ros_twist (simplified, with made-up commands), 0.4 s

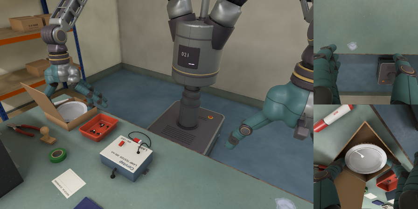R 877 -298 805, 9 9 -99, -70 71 0, 148, tips 0 -89 233, 37 164 206, 0 87 236, -37 169 202. L 824 563 935, 0 0 -100, 1 -100 0, 202, tips 0 120 232, 37 -117 235, 0 -117 235, -37 -117 235. Camera 1321 471 1347, -72 -44 -54, -53 85 2

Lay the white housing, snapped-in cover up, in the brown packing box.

right_twist: {linear: {x: 0.000, y: -0.002, z: -0.013}, angular: {x: -0.01, y: -0.01, z: 0.00}}
right_gripper: {position: 0.133}
right_thumb: {thumb_x: 0.000, thumb_y: 0.000, thumb_z: 0.000}
right_index: {index_x: 0.000, index_y: 0.000, index_z: 0.000}
right_middle: {middle_x: 0.000, middle_y: 0.000, middle_z: 0.000}
right_ring: {ring_x: 0.000, ring_y: 0.000, ring_z: 0.000}
left_twist: {linear: {x: 0.000, y: 0.000, z: 0.000}, angular: {x: 0.00, y: 0.00, z: 0.00}}
left_gripper: {position: 0.202}
left_thumb: {thumb_x: 0.000, thumb_y: 0.000, thumb_z: 0.000}
left_index: {index_x: 0.000, index_y: 0.000, index_z: 0.000}
left_middle: {middle_x: 0.000, middle_y: 0.000, middle_z: 0.000}
left_ring: {ring_x: 0.000, ring_y: 0.000, ring_z: 0.000}
